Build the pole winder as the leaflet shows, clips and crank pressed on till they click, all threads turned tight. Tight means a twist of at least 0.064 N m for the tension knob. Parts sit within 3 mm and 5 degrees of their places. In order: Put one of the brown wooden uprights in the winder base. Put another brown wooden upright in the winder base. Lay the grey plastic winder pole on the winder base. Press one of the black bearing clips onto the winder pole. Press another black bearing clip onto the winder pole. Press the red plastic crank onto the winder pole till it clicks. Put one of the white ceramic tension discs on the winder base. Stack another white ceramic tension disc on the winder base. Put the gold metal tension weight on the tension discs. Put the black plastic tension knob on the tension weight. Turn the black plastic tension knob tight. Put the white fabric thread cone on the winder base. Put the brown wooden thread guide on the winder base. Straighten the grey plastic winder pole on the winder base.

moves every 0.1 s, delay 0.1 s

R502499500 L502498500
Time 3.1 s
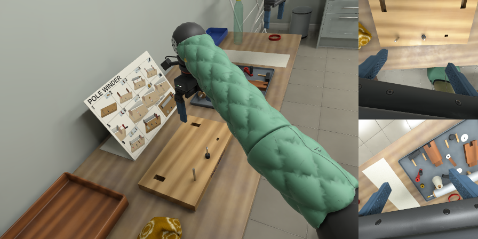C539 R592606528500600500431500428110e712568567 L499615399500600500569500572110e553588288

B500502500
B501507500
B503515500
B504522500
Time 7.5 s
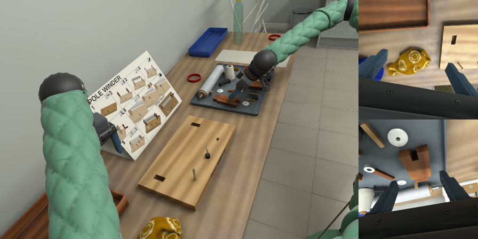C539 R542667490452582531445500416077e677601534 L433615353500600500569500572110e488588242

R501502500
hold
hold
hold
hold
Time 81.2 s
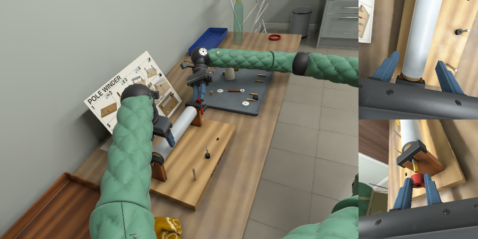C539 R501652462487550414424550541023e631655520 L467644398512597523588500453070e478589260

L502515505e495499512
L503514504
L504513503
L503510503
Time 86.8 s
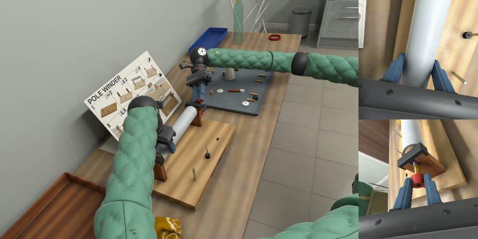C539 R500652461488550415423550540023e629654519 L468655400513597523588500453049e477591262

R499498495e493499497
R499498495e492500496
R499498496
R499498496
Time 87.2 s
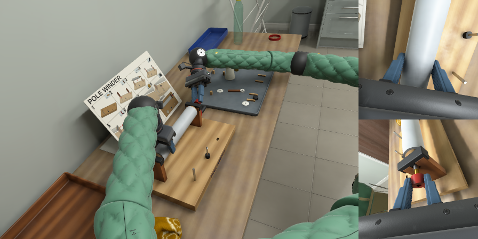C539 R499652459488551415423550540023e628654519 L468655400512597523588500453049e477590262

R499498496
R500498495
R499498495
R499498495
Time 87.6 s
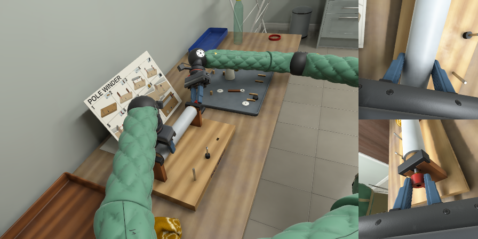C539 R498651457488551415423550540023e627654518 L468655400513597523588500453049e477591262

R499498496
R499498495
R499499494 L503498502
R499499494 L503498503
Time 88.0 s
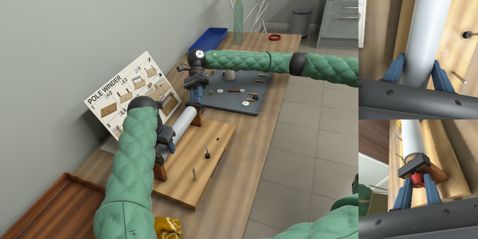C539 R497651456488550414423550540023e626654518 L468655400513597523588500453049e477591262

R499498493 L504498505
R498498492 L505498505
R498499491 L505498506
R498499490 L506498507
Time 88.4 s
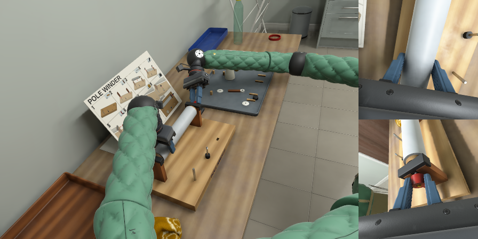C539 R497651456488551415423550540023e626653518 L468655400512597522588500453049e477590263

R498499489
L506498507
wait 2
R499499492498500501500 L505498505
R501499495 L504498503
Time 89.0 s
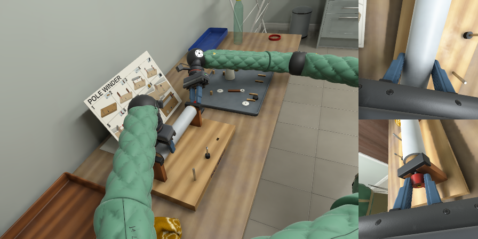C539 R497651456489552415423550541023e626653518 L468654401512597522588500453049e477590263

R503499498 L503498501
R503499500 L502498500
R503498501
R502498501
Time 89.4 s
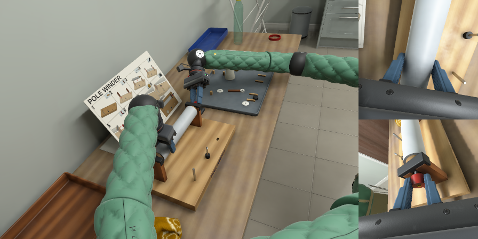C539 R498652456488551415423550541023e627654518 L468655401512597522588500453049e477590263

hold
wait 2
R502498500499500501533 L502498500501500500533
hold
hold
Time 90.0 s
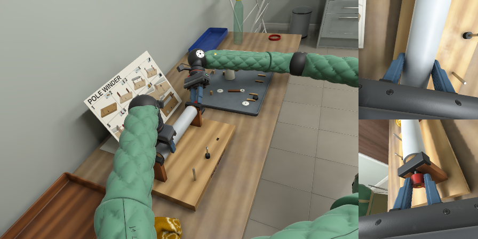C539 R498652456488551415423550541026e627654518 L468655401512597522588500453057e477590263

hold
R501498500499500500500 L501498500
hold
hold
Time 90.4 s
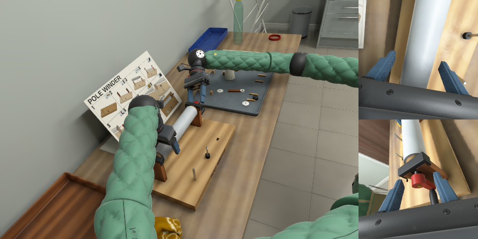C539 R498651456488550414423550540056e627654518 L468654401512597523588500453082e477591263

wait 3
L501498500500500500460
L501498500500500500460
L502498500500500500460
L502499500500500500460e498497507
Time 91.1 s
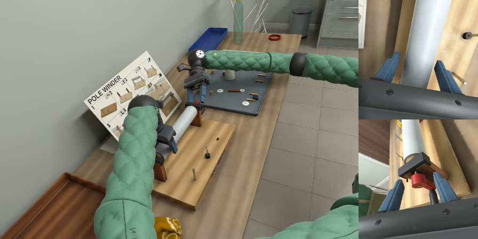C539 R498651456488550414423550540056e627654518 L468654401512597523588500453049e477591263

L502498500500500500490
L502498500500501500490
L501498500500501501490
L501498499501500503500
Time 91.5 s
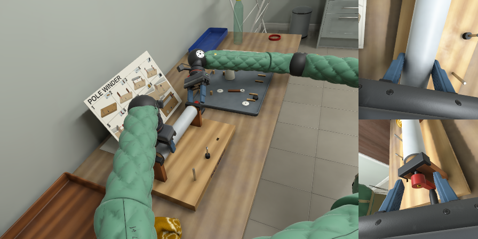C539 R498651456488550414423550540056e627654518 L468654401512597523588500453049e477590263

L501498499502500505500
L501498499503500505500
L501498500503501505500
L501498500503501505500
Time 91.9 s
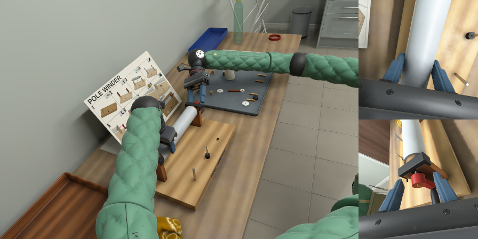C539 R498651456488550414423550540056e627654518 L468654401506596526588507453049e478591260

L501498500502500504500
hold
hold
L502498500500501500533
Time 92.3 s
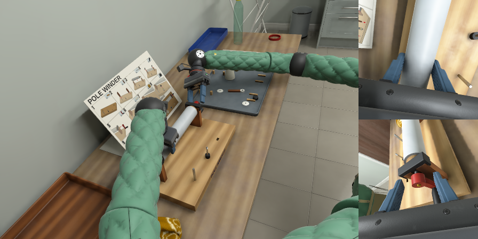C539 R498651456488550414423550540056e627654518 L468654401502596528588512453049e478591259

hold
hold
hold
hold
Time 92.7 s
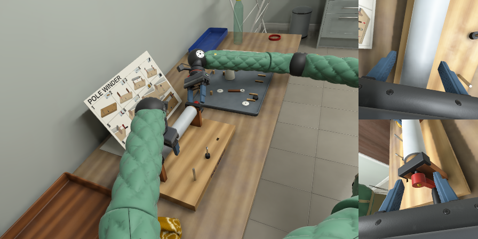C539 R498651456488550414423550540056e627654518 L468654401502596528587512453082e478591259

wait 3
R502495506 L502490499
R505492513501500500500 L503481498
R512489522504500500500 L504470497e501490503
R522490527509500499500 L505463495e503487501
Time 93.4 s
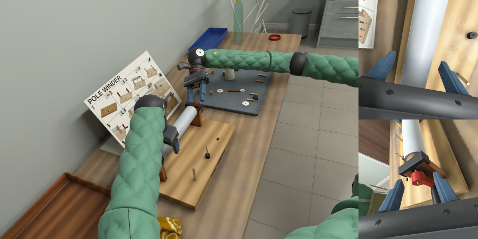C539 R499650460488551415423550541056e629652520 L468650400502596528587512452082e479590258

R536498526517500498500 L502463486
R548508522524500497497 L497470473
R554511521528500496500 L490476457
R556511521530499495500 L486482446
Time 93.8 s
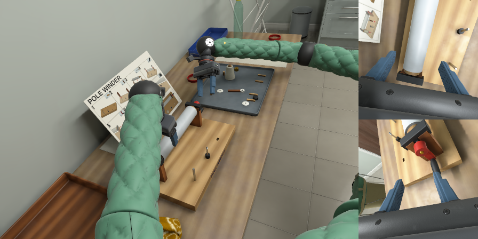C539 R515651470489572432425539553055e644640528 L467636392502596528587512452082e483592248

R557511522531499495500 L484485441e518526462
R557511524530499496500 L484486440
R556510524529500496500 L484485442
R553512522528500496500e532477507 L484486443
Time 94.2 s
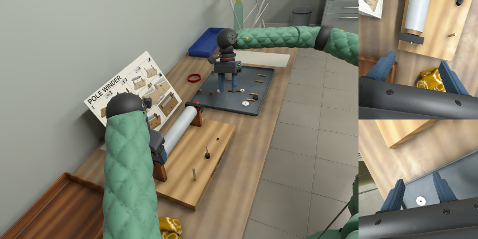C539 R539656480495595470427517566053e663628533 L460629366502596529587512453082e493606230

R542519518522500496500 L484486443
R530527513515500497500 L484486441
R516525506508499498500 L484487444
R506518502 L486488450
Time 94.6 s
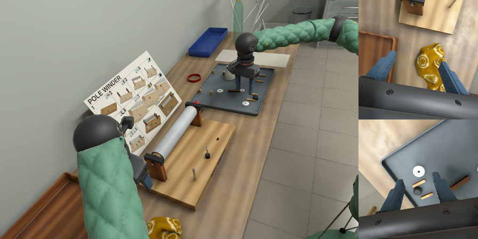C539 R555665486500600498427501569053e672625534 L452624341502596529587512453082e502620218

R501509500501500500500 L490490464
L495492478
L498495489
hold
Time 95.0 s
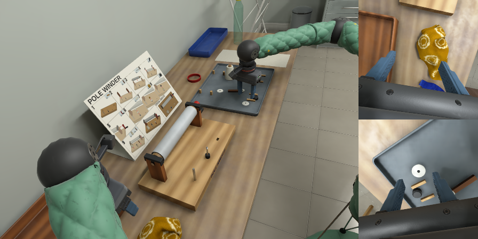C539 R556669486500600500427500569053e672626534 L448621328502596529587512452082e505624215

hold
hold
L502498500
hold
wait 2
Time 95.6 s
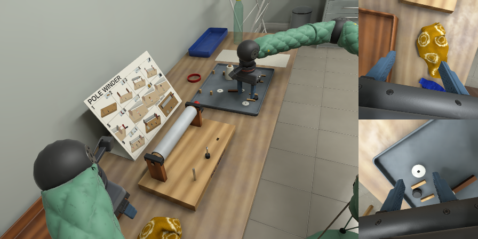C539 R556669486500600500427500568053e672626534 L448621327502596528587512452082e505624215

R501505501 L502498500
R501512501
R502515500
R502514500
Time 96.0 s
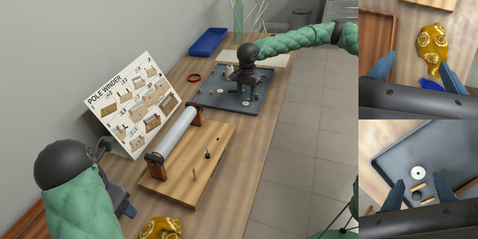C539 R556673486500600500427500568053e672628534 L448621327502596528587512452082e505624215

R502513500
R501512500
R501510500
R501508500
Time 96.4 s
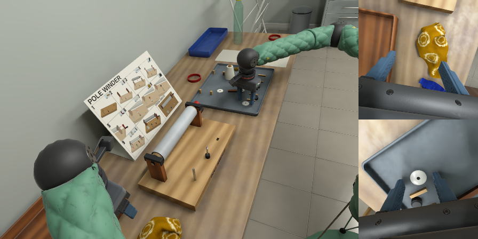C539 R556679486500600500427500568053e672631534 L448621327502596528587512452082e505624215

hold
hold
R501499500500500500460
R501499500500500500460
R501499500500500500460
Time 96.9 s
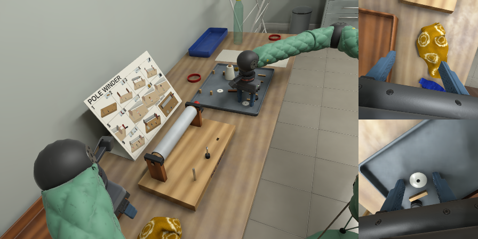C539 R556680486500600500427500568053e672632534 L448621327502596528587512452082e505624215

R502499500500500500460
R502499500500500500490
R501498500500500500490
R501498500500500500490
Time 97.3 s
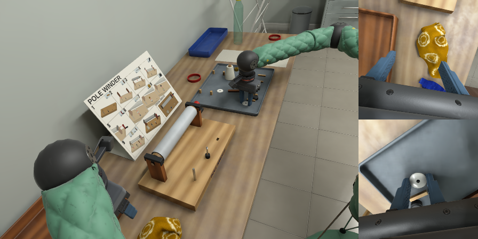C539 R556680486500600500427500568030e672632534 L448621327502596528587512452082e505624215

hold
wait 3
R501492500
R500484498
R496477492
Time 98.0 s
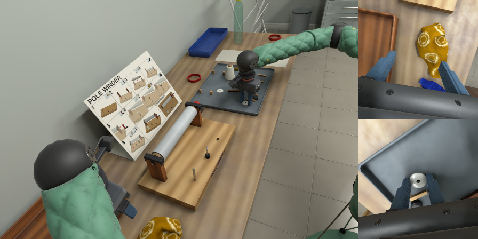C539 R556678486500600500427500568030e672631534 L448621327502596528587512452082e505624215

R491474484e480488499
R484478472e466488496
R477483460
R472485453
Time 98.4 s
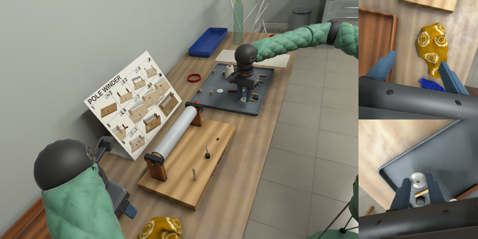C539 R550669477500600500427500568030e659626533 L448621327502596528587512453082e505625215

R471485450 L502497501
R472486451
R472486451
R471485450
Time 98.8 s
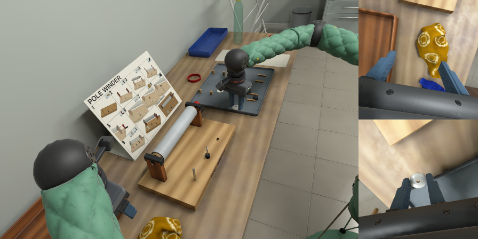C539 R537663456501600500427501569030e636623527 L448621327502596528587512452082e505624215

R471486451
R472486451e446491473
R471485450e447491470
R471485451e450491469 Le498499503
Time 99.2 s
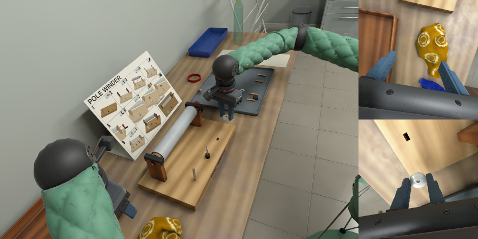C539 R523658435501600500427501568030e614619516 L448620327502596528587512452082e505624215

R472487451
R471486451
R472486452
R478495460 L502498500
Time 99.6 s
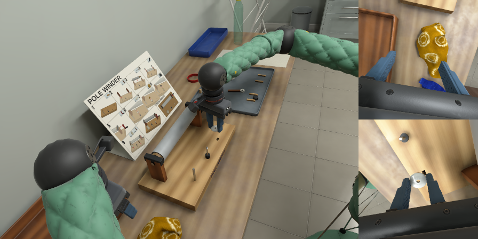C539 R510652414501600500427501568030e595614502 L448621327502596528587512452082e505624215

R484504470
R492511485
R498513495
R501509499
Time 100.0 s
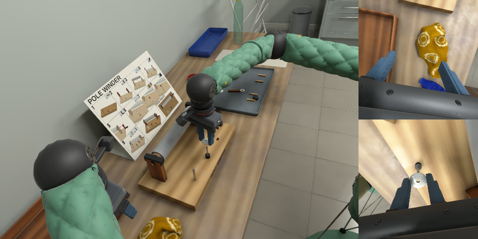C539 R503655403501600500427501569030e588616496 L448621327502596528587512452082e504624215

hold
hold
hold
hold
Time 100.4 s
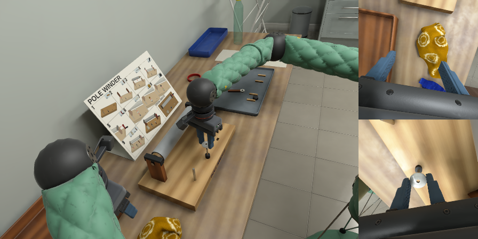C539 R503657403500600500427500568030e588617496 L448621327502596528587512452082e505624215

R502500501499500501500
R502501501498500501500
R502503501498500502500
R502503501498500502500
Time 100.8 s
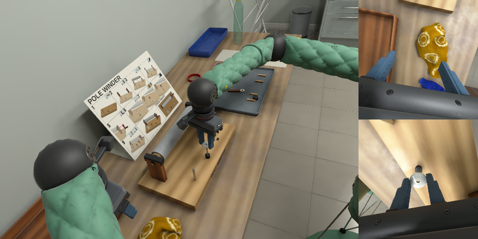C539 R503658403499600498427501568030e589618497 L448621327502596528587512452082e504624215

R502504501497500502500
R502504500497500503500
R501504500498500503500
R501503500498500502500
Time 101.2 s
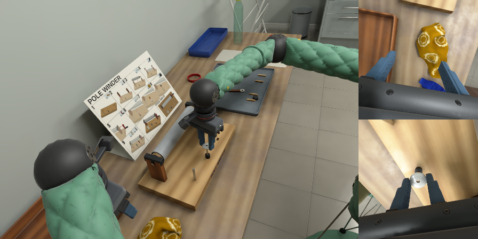C539 R504660404496600495427501568030e591621498 L448621327502596528587512452082e505624215

R501503500498500501500
R502504500499500501500
R502504500
R501503500
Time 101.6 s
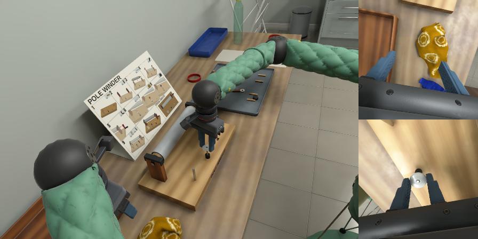C539 R503662404494600493427501568030e592623500 L448621327502596528587512452082e505624215

R501502500503500498500
R501502500505500496500
R501502500505500496500
R502502500504500497500
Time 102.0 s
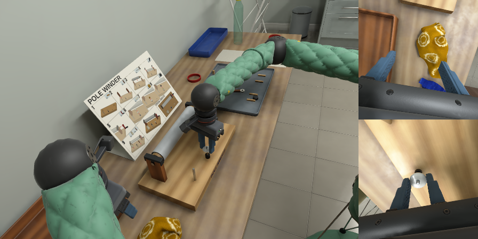C539 R503664404497600496427500568030e590622498 L448620327502596528587512452082e505624215

R502502500502500498500
R502503500
R501504500
R501504500
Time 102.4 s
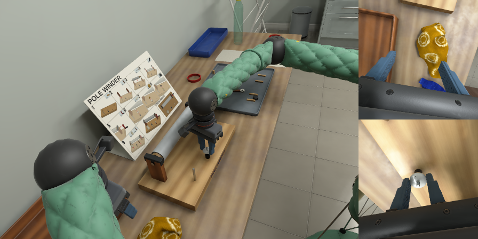C539 R504666404501600500427501568030e589622496 L448621327502596528587512452082e504624215

R501504500
R502504500
R502503500
R501502500
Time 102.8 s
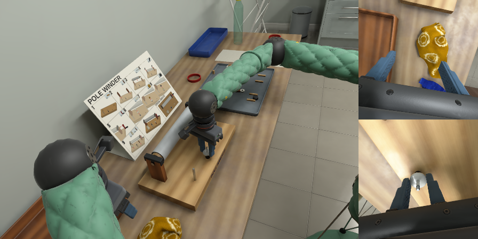C539 R504668404501600500427501568030e589623496 L448621327502596528587512452082e505624215

R501502500
R501502500
R502501500
R502501500
